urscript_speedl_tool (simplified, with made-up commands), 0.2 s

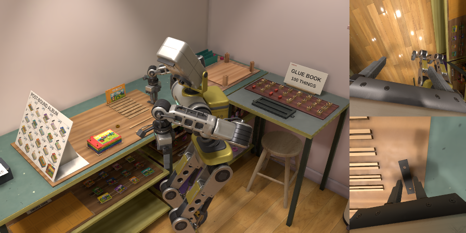R -148 1150 2012, 0 100 0, 56 0 83, 29. L -54 856 1065, 0 100 0, -25 0 97, 110. Base. Camera 1185, -1 54 84, 100 1 0

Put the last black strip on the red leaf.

right: speedl(in_tool([0.001, -0.001, 0.055, 0.00, 0.00, 0.00]), a=5)
right: rq_move(187)
left: speedl(in_tool([0.000, 0.000, 0.000, 0.00, 0.00, 0.00]), a=5)
left: rq_move(0)
set_base([0.000, 0.000, 0.00])
